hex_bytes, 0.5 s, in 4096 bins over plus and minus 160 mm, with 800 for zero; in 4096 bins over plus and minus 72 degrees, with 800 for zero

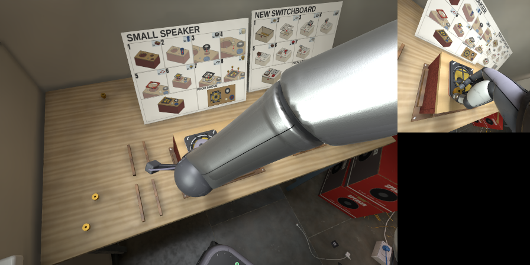R 43 486 208, 0 100 1, 33 -1 94, 6, tips 14 26 104, 14 50 104, 5 38 53, -9 36 47. Base. Camera 630, 8 85 52, 100 -9 0

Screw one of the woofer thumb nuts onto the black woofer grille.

7FE7F280C8077F4A0EFFF7F87DF80F7F3826811800800800800800800800800800
